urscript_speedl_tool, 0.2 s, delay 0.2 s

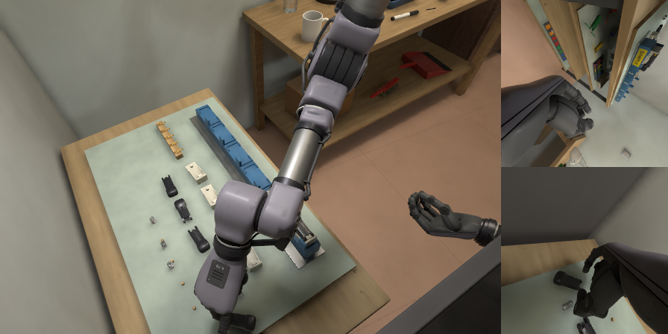R -68 640 170, 0 100 0, -41 0 -91, 18, tips 15 23 108, 23 70 110, 5 44 74, -11 40 66, -27 38 59. L 370 666 412, -60 -40 69, 51 -86 -6, 10, tips 15 -34 124, 22 -59 125, 5 -59 125, -12 -60 122, -31 -61 110. Base. Camera 707, -4 78 62, 100 5 0

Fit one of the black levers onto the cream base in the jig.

speedl(in_tool([0.003, 0.005, 0.016, 0.00, 0.00, 0.00]), a=5) # right
rq_move(207) # right
set_thumb([0.000, 0.000, 0.000]) # right
set_index([0.000, 0.000, 0.000]) # right
set_middle([0.000, 0.000, 0.000]) # right
set_ring([0.000, 0.000, 0.000]) # right
set_little([0.000, 0.000, 0.000]) # right
speedl(in_tool([0.000, 0.000, 0.000, 0.00, 0.00, 0.00]), a=5) # left
rq_move(230) # left
set_thumb([0.000, 0.000, 0.000]) # left
set_index([0.000, 0.000, 0.000]) # left
set_middle([0.000, 0.000, 0.000]) # left
set_ring([0.000, 0.000, 0.000]) # left
set_little([0.000, 0.000, 0.000]) # left
set_base([0.000, 0.000, 0.00])
